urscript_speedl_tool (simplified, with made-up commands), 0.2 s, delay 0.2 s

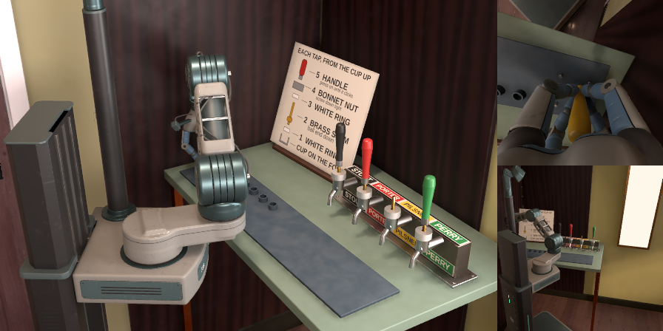R -154 949 1872, 0 100 0, 0 0 100, 11, tips 0 -15 156, 15 0 156, 0 15 156, -15 0 156. Base. Camera 1011, -1 46 89, 100 2 0

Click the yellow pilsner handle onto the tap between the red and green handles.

speedl(in_tool([-0.063, -0.060, -0.182, 0.00, 0.00, 0.00]), a=5)
rq_move(255)
set_thumb([0.000, 0.000, 0.000])
set_index([0.000, 0.000, 0.000])
set_middle([0.000, 0.000, 0.000])
set_ring([0.000, 0.000, 0.000])
set_base([0.000, 0.000, 0.00])
